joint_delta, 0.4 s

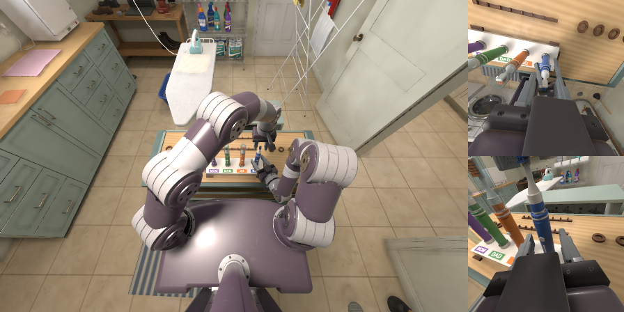R joints 12 43 83 74 -37 -96 -12, 412 -129 113, 89 42 -18, 42 -91 0, 52. L joints -42 36 22 73 0 49 42, 418 -128 234, 0 0 -100, -1 -100 0, 39. Torso joints 853. Base. Head 0 60. Camera 10 -2 862, 49 0 -87, 0 -100 0

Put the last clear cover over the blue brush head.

R640442507597432506455500 L561361525596493513455501 B500500500
